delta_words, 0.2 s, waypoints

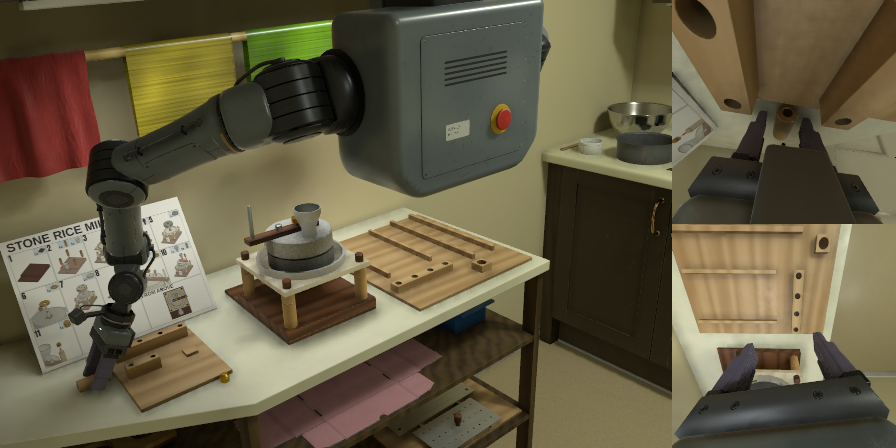R 138 503 1497, 1 100 0, 73 0 -68, 78. L -553 757 1102, -41 86 -29, 58 0 -81, 47. Base. Camera 776, -2 37 93, 100 6 0

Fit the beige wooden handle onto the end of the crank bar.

L right 0 tipaway 0 close 40
